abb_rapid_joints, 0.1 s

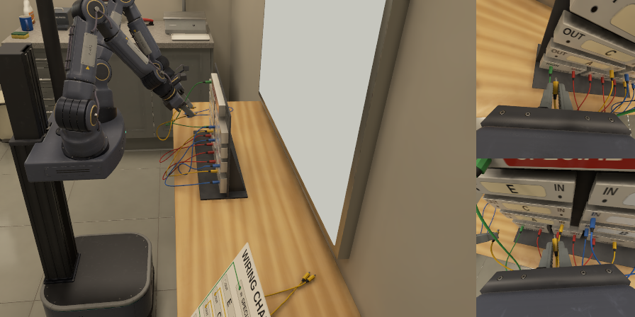R joints -78 51 -47 121 -36 -7 66, 442 57 216, 61 23 -76, 29 -96 -6, 11. L joints 39 26 15 127 122 8 -148, 451 273 155, 57 -26 -78, -1 -95 31, 11. Torso joints 582. Base. Camera 382 -1534 950, 14 85 -51, 99 -14 4
T_ROB_R: MoveAbsJ [-78.1,51.1,-46.9,120.9,-35.6,-6.7,65.7], vmax, fine, tool0;
T_ROB_R: g_MoveTo 10.7;
T_ROB_L: MoveAbsJ [38.6,25.8,15.3,126.9,122.1,8.3,-148.2], vmax, fine, tool0;
T_ROB_L: g_MoveTo 10.8;
Set_torso [582.1];
Set_base [0.0,0.0,0.0];

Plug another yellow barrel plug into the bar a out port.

T_ROB_R: MoveAbsJ [-75.7,51.0,-41.8,114.8,-29.8,6.9,72.2], vmax, fine, tool0;
T_ROB_R: g_MoveTo 0.3;
T_ROB_L: MoveAbsJ [32.3,29.7,9.9,123.3,125.4,9.3,-149.9], vmax, fine, tool0;
T_ROB_L: g_MoveTo 0.0;
Set_base [0.0,0.2,0.0];
